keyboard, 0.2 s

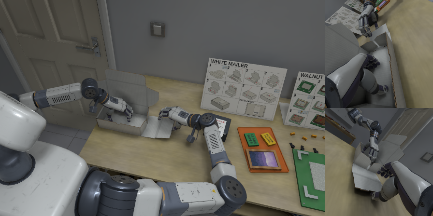R 32 859 721, -46 84 29, -71 -54 45, 61, tips 15 9 124, 21 84 126, 4 85 125, -12 85 122, -27 87 109. L -191 878 757, 1 100 0, -100 1 -9, 70, tips 15 -3 124, 21 -89 125, 4 -87 124, -13 -90 122, -28 -92 108. Base. Camera 894, 1 72 69, 100 -2 0

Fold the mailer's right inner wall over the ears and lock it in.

R> a5 r11 w1 q2 thumb 0 -1 1 L> index 1 0 1 middle 0 -1 1
